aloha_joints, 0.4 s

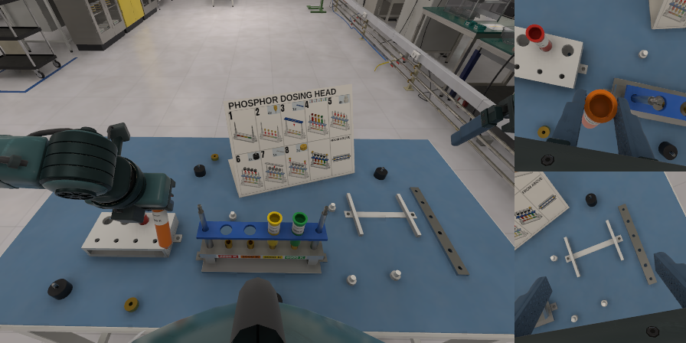R joints 40 81 -18 122 75 -91 -137, 432 -399 365, 49 -9 -87, -17 -99 0, 110. L joints 104 56 -111 138 62 -75 -95, 393 189 244, 43 -1 -90, -2 -100 0, 31. Torso joints 480. Base. Head 0 45. Camera 111 1 611, 71 0 -70, 0 -100 0
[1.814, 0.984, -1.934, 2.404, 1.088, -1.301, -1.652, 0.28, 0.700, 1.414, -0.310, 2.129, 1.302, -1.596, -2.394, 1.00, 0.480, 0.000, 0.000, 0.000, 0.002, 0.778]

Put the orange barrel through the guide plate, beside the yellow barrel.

[1.822, 0.660, -1.865, 2.400, 1.044, -1.344, -1.464, 0.01, 0.707, 1.409, -0.309, 2.126, 1.304, -1.604, -2.397, 1.00, 0.479, 0.000, 0.000, 0.000, 0.002, 0.778]
